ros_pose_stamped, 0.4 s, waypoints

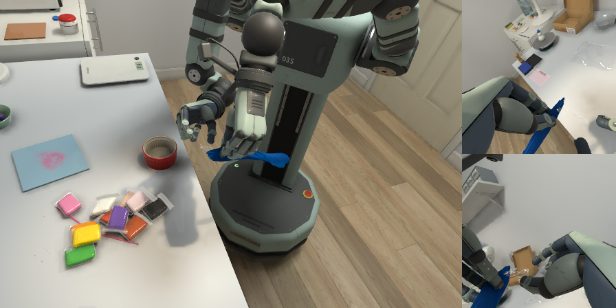R 564 -88 237, 77 64 -6, 63 -72 29, 11, tips 13 22 105, 13 56 105, 5 36 63, -8 34 55. L 583 -28 246, 15 -26 -96, -80 -60 4, 0, tips 14 -30 106, 18 -40 105, 6 -39 104, -10 -37 101. Camera 950 95 623, -68 -21 -70, -40 91 11
right_pose: {position: {x: 0.5641, y: -0.0877, z: 0.2365}, orientation: {x: -0.640, y: -0.347, z: -0.672, w: 0.136}}
right_gripper: {position: 0.0114}
right_thumb: {thumb_x: 0.0126, thumb_y: 0.0221, thumb_z: 0.1047}
right_index: {index_x: 0.0128, index_y: 0.0560, index_z: 0.1053}
right_middle: {middle_x: 0.0055, middle_y: 0.0362, middle_z: 0.0629}
right_ring: {ring_x: -0.0082, ring_y: 0.0340, ring_z: 0.0553}
left_pose: {position: {x: 0.5832, y: -0.0282, z: 0.2461}, orientation: {x: 0.887, y: -0.438, z: 0.123, w: 0.084}}
left_gripper: {position: 0.0000}
left_thumb: {thumb_x: 0.0143, thumb_y: -0.0304, thumb_z: 0.1059}
left_index: {index_x: 0.0180, index_y: -0.0404, index_z: 0.1049}
left_middle: {middle_x: 0.0055, middle_y: -0.0390, middle_z: 0.1042}
left_ring: {ring_x: -0.0100, ring_y: -0.0367, ring_z: 0.1012}

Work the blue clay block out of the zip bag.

right_pose: {position: {x: 0.5707, y: -0.0823, z: 0.2361}, orientation: {x: -0.640, y: -0.347, z: -0.672, w: 0.136}}
right_thumb: {thumb_x: 0.0127, thumb_y: 0.0218, thumb_z: 0.1048}
right_index: {index_x: 0.0127, index_y: 0.0563, index_z: 0.1054}
right_middle: {middle_x: 0.0054, middle_y: 0.0362, middle_z: 0.0630}
right_ring: {ring_x: -0.0090, ring_y: 0.0339, ring_z: 0.0554}
left_pose: {position: {x: 0.5833, y: -0.0283, z: 0.2461}, orientation: {x: 0.887, y: -0.438, z: 0.123, w: 0.083}}
left_thumb: {thumb_x: 0.0161, thumb_y: -0.0644, thumb_z: 0.0893}
left_index: {index_x: 0.0152, index_y: -0.0236, index_z: 0.0959}
left_middle: {middle_x: 0.0043, middle_y: -0.0328, middle_z: 0.1007}
left_ring: {ring_x: -0.0095, ring_y: -0.0348, ring_z: 0.1001}
